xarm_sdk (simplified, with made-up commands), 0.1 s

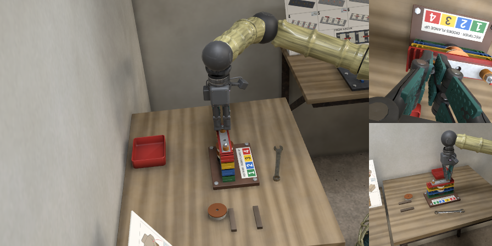R 740 -181 140, 0 1 -100, 32 95 1, 6. Camera 1057 947 951, -14 -82 -56, -96 24 -11
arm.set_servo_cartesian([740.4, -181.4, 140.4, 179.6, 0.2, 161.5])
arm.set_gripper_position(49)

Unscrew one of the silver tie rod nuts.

arm.set_servo_cartesian([740.7, -181.8, 140.0, 179.8, 0.6, 187.5])
arm.set_gripper_position(0)
